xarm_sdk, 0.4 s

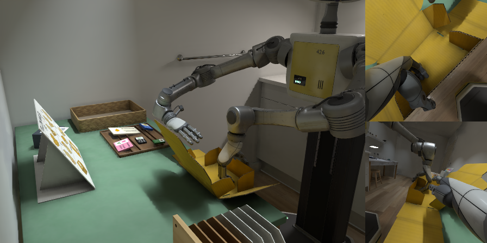R 571 -203 870, -33 43 -84, 18 90 40, 39, tips 30 105 101, 29 155 104, 4 166 110, -19 157 105. L 522 40 833, -49 12 -86, -84 20 50, 64, tips 11 -5 134, 24 -83 135, 6 -86 134, -11 -85 131. Base. Camera 1198 840 1396, -46 -83 -33, -88 48 0
right.set_servo_cartesian([570.7, -202.9, 870.2, 154.8, -21.7, 178.9])
right.set_gripper_position(323)
right.move_thumb(30.5, 104.8, 100.9)
right.move_index(29.0, 154.8, 104.1)
right.move_middle(4.2, 166.1, 109.6)
right.move_ring(-18.7, 156.8, 105.1)
left.set_servo_cartesian([522.4, 39.5, 833.2, 149.7, 0.2, -103.2])
left.set_gripper_position(521)
left.move_thumb(11.1, -5.1, 134.1)
left.move_index(23.6, -83.2, 135.0)
left.move_middle(5.9, -86.4, 134.2)
left.move_ring(-11.5, -85.4, 131.4)
base.move(0.0, 0.0, 0.0)

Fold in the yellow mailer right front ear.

right.set_servo_cartesian([577.7, -198.6, 836.7, 155.2, -22.2, 180.2])
right.set_gripper_position(327)
right.move_thumb(30.7, 104.9, 101.1)
right.move_ring(-19.0, 156.0, 105.1)
left.set_servo_cartesian([520.6, 40.4, 827.5, 149.0, 0.1, -103.4])
left.set_gripper_position(533)
left.move_thumb(11.1, -8.7, 134.4)
left.move_index(25.0, -88.6, 135.2)
left.move_middle(6.2, -90.5, 135.4)
left.move_ring(-11.5, -85.9, 131.3)
base.move(0.0, -0.1, 0.0)
